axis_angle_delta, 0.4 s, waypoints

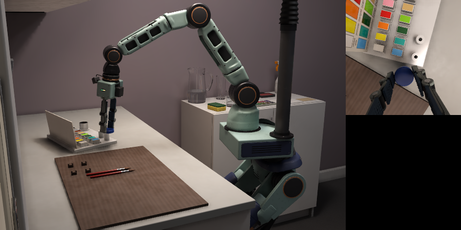R 582 -3 91, 12 -7 -99, -50 -87 0, 43. Base. Camera 534 1446 482, -14 -96 -24, -99 15 -1

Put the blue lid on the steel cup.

position: 6.5 -12.9 0.7; rotation: -0.49 -0.64 0.60 0.9; gripper: 3.4
